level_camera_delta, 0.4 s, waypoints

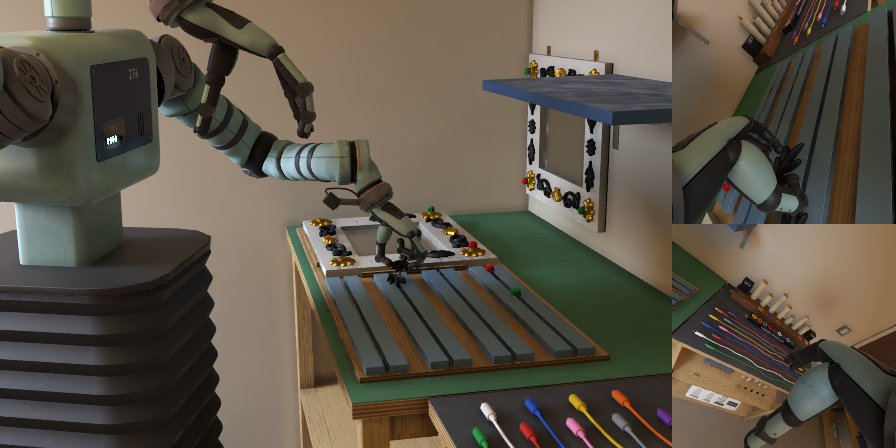R -80 101 785, 0 100 0, 98 0 -21, 81, tips 13 -10 103, 18 89 104, 3 90 105. L 97 434 1389, -1 100 1, -87 -1 49, 18, tips 14 -18 91, 14 -60 91, 5 -37 53. Base. Camera 495, -1 24 97, 100 3 0

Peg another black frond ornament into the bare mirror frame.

R500499502500500500500 L479499606499585501485t501493498i501507498m500500500 B500500500
